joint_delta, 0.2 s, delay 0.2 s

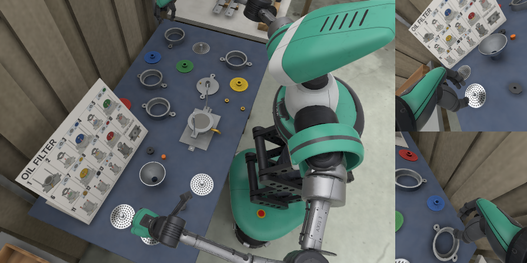R joints 63 75 -31 62 89 -71 -27, 549 -601 929, -1 2 -100, 99 13 -1, 30, tips 15 24 124, 24 68 125, 6 69 125, -10 40 66, -21 39 59. L joints 72 74 -58 98 88 -58 -9, 565 337 884, -1 0 -100, -87 49 1, 29, tips 15 -24 124, 24 -68 126, 6 -68 125, -10 -40 66, -22 -39 60. Torso joints 184. Base. Camera 420 562 1810, -1 -52 -85, -100 2 -1

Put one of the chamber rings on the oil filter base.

R520398499303484536335494t500503500i500498500m500498500r500500500l500500500 L455467486457504552433493t500498500i500502499m500502500r500500500l501500499 B500500500
